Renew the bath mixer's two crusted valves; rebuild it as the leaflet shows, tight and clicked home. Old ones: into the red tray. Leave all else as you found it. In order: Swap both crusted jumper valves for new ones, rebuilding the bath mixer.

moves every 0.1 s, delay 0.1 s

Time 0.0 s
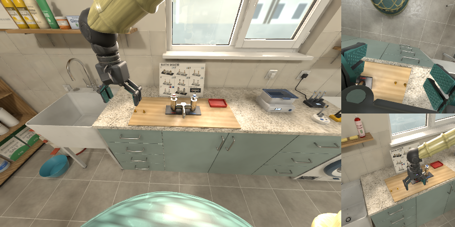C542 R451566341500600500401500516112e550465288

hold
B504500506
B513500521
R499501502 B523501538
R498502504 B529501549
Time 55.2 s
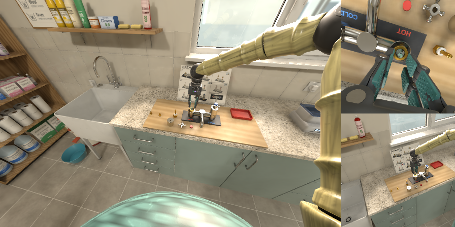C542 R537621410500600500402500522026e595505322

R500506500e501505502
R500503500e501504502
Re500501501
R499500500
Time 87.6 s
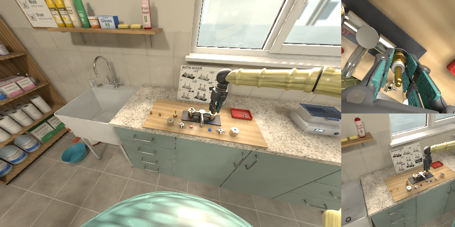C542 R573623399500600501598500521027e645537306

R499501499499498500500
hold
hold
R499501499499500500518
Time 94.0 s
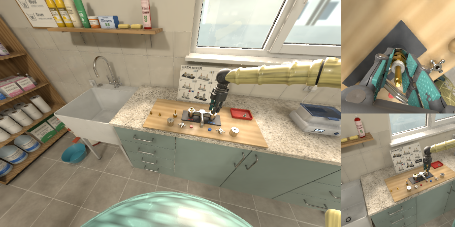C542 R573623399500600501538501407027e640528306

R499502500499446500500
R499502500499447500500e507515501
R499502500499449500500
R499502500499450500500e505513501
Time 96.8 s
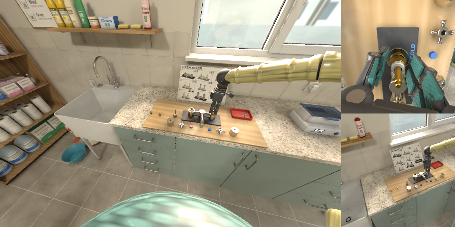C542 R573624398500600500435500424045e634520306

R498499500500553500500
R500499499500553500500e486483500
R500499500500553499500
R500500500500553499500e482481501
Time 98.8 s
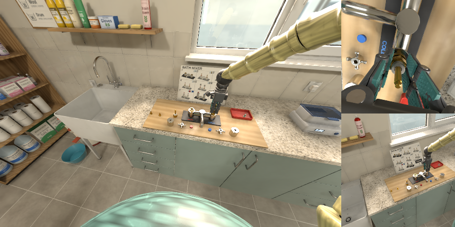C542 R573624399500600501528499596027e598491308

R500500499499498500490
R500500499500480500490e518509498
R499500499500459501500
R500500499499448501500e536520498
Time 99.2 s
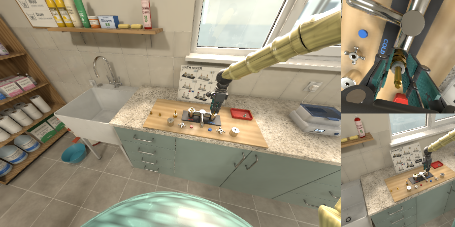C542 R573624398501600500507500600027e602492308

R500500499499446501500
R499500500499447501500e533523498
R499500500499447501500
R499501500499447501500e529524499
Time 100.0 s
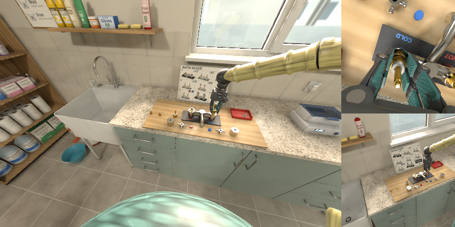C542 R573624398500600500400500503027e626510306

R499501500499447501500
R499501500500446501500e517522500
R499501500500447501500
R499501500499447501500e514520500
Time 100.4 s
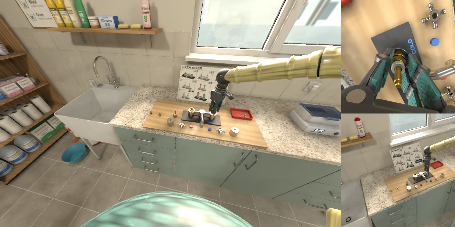C542 R573623398501600500429501430027e633518306

R499501500499446501500
R499501500499446501500e512519500
R499501500499447501500
R499501500499447501500e510518500
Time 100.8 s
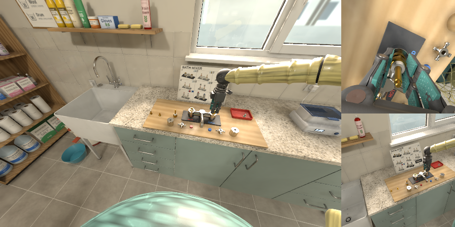C542 R573623398501600501501501400027e638525306

R499501500499446501500
R499501500499446501500e508516501
R499501500499447500500
R499501500499447500500e506514501
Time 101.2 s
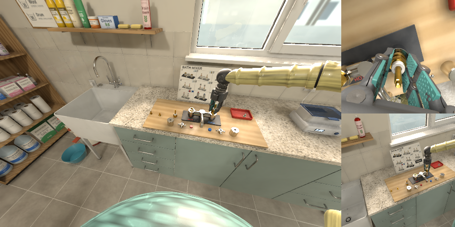C542 R573623399500600501573500431027e642532306

R499501500499449500500
R499501499499449500500e505513501
R499502500499450500500
R499502500499465500500
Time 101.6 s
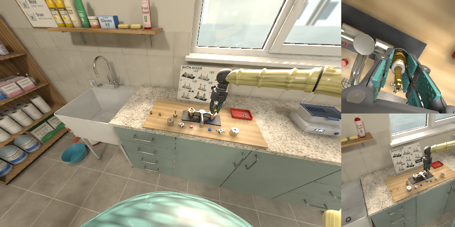C542 R573623398500600501600500502027e645537306

R499502500499485500500
R499502500499497500500
hold
R499502499499500500518
hold
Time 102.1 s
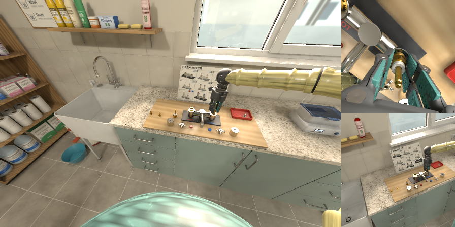C542 R573623399500600501597500525027e645538306

hold
hold
hold
hold
R499499500500501500500
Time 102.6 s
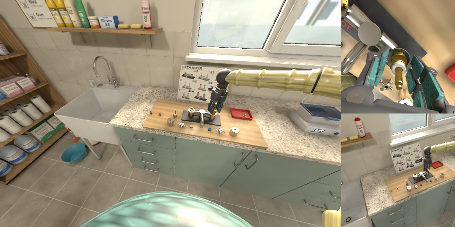C542 R573624398500600500597500525045e645539306

R499499500500515500500e500500500
R500499500500536500500
R500500500500547500500e496491500
R499499500500550499500
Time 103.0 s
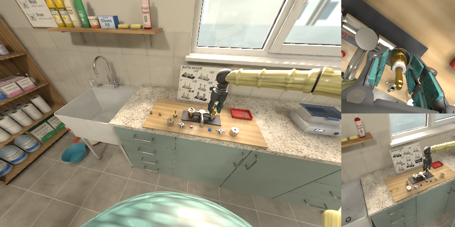C542 R573624398500600500600500499045e644537306

R499500500500550499500e495490500
R499499500501550499500
R500500499500550500500e495488499
R500499500500550500500e495489500
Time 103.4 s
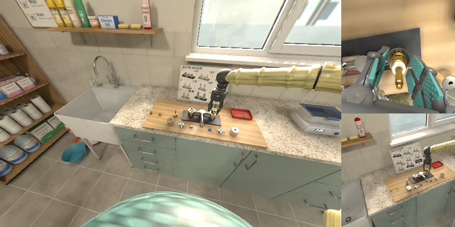C542 R573624398500600500572500430045e642532306

R500499500500551499500
R499500500500551499500e492487500
R499499500501549500500
R500499500500550500500e492487500
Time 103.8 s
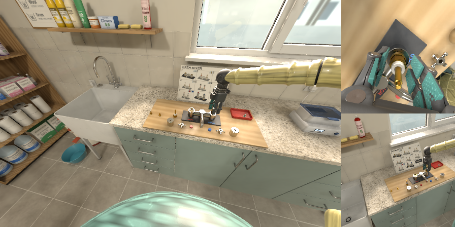C542 R573624398500600500504500400045e639527306

R500499500500550499500
R499500500500550499500e489485501
R499500500500550500500
R500499499500549500500e488484500
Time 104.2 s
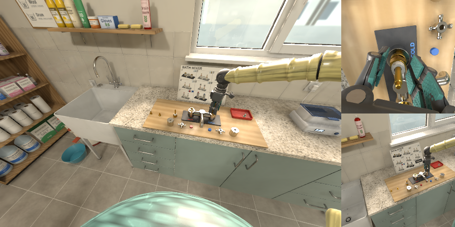C542 R573624398500600500433500425045e635521306

R500499500500550499500
R499499500500550499500e485482501
R499499500500550499500
R500500500500550500500e483482500
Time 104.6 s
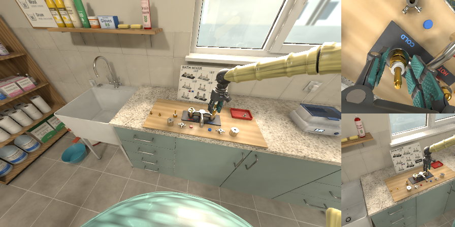C542 R573624398500600500400500501045e627511307

R500500500501550500500e482482500
R500499500500549499500
R499499500500535499500e484486501
R499499500500515500500
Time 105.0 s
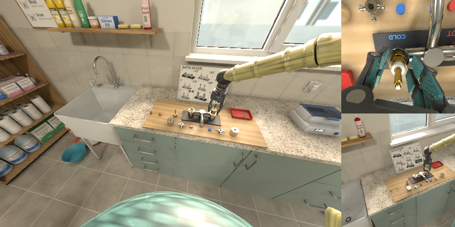C542 R573624398500600500421500562045e620505307

hold
hold
R499500500500500500460
R498499500500500500460
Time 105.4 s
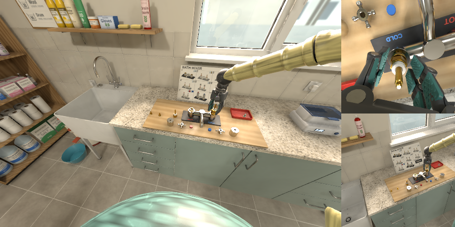C542 R573624398500600500431500572045e619504307

R499499500500500500460
R500500500500500500490
R500500500500499500490
R500500500500484500490
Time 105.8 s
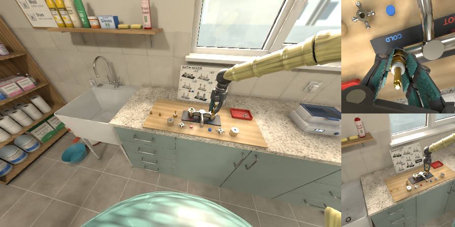C542 R573624398500600500431500572027e619504307

R500500500500463500500e516514499
R500500500500450500500
R500500500500447501500e522521499
R499500500500447501500e522522499
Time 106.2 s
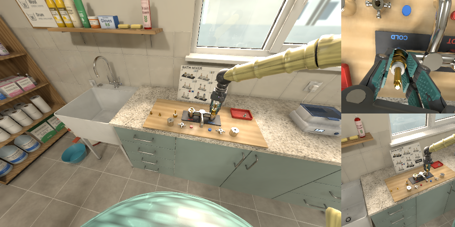C542 R573624398500600500406500533027e624508307

R499500500500448501500
R499500500500448501500e517521499
R499500500500447501500
R499500500499447501500e515521500
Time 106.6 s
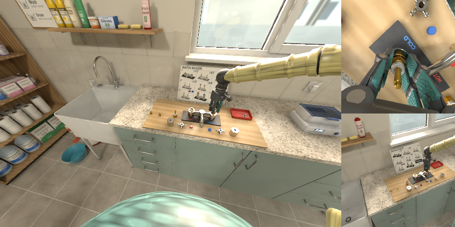C542 R573624398501600500410501456027e632516306

R499500500499447501500
R498500500499448501500e512518500
R498500500499447501500
R498500500499448501500e511518500
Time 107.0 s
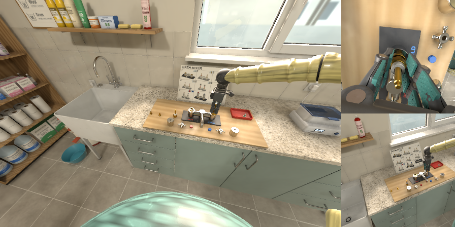C542 R573624398501600501469501405027e637524306

R498501500499448501500
R498500500499447501500e509516500
R498499499499447501500
R499498499498448501500e507514500
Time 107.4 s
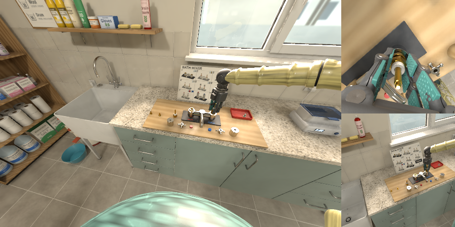C542 R573624399501600501546501411027e641531306

R499498499498448501500
R499497499499447500500e505512501
R499496499500448500500
R499496499500464501500
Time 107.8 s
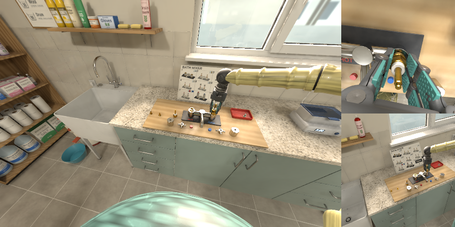C542 R573623398500600500596500471027e644536306

R499497499500484500500
hold
hold
hold
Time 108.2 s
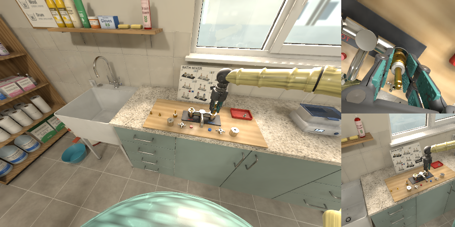C542 R573623398500600501600500504027e645537306

R499489500e501500499
R501480499500502500500
R510482495500513500500
R520491491499524500500
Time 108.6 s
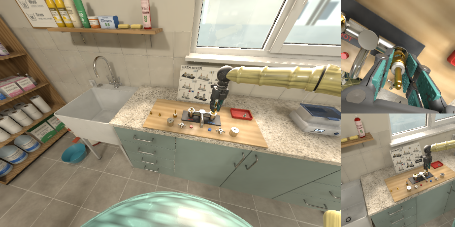C542 R573619398500600501600500502027e645536305

R526501488500533500500e514498482
R527510488500539500500e515502482
R527516488500541500500e514502483
R524517489500541499500e511501486
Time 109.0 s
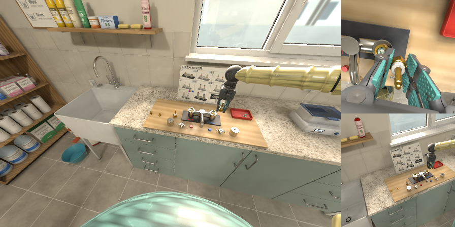C542 R584619394500600500590500456027e650535297

R522521489500541499500e510503488
R520524490500541500500e509504490
R519525491500541500500e507504492
R516525493500540499500e505505495
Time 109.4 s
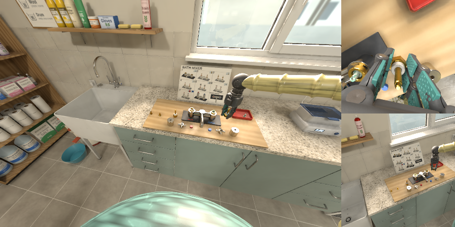C542 R594628389500600500547500412027e655536292

R511524495500536499500
R508522496500529500500
R504518497500517500500
R501515498
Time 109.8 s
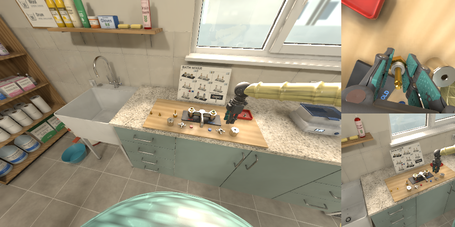C542 R600639387500600500496500400027e657538291

R499510500
R499506500
hold
hold
